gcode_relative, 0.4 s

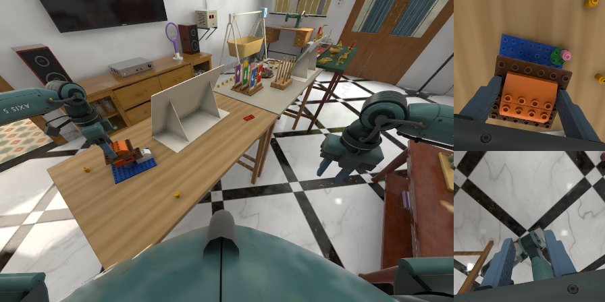R 358 -307 145, -1 0 -100, -45 -89 0, 39. L 512 414 116, 0 -1 -100, 83 56 -1, 71. Base. Head -1 46. Camera 110 -2 509, 69 -2 -72, -3 -100 0

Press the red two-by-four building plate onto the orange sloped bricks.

T2 G91 G1 X-19.3 Y-34.0 Z44.1 A0.4 B0.0 C4.2 S53.6
